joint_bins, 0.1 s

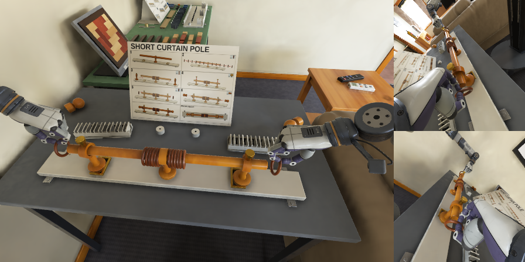R joints 86 69 -98 111 133 -47 -66, 454 -181 120, 2 28 -96, 8 96 28, 0, tips 18 36 106, 19 53 108, 6 45 62, -10 42 56, -22 42 51. L joints 68 80 -70 85 125 -84 -86, 455 448 119, 0 -2 -100, -7 100 -2, 0, tips 18 -37 106, 19 -54 108, 6 -45 63, -10 -42 56, -22 -42 51. Torso joints 627. Base. Camera 130 8 559, 69 7 -72, 10 -100 0

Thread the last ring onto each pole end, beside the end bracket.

125 127 130 127 132 129 124 0 128 128 128 128 128 128 128 128 128 128 128 128 128 128 128 126 128 128 126 135 129 125 1 128 128 128 128 128 128 128 128 128 128 128 128 128 128 128 128 128 128 128
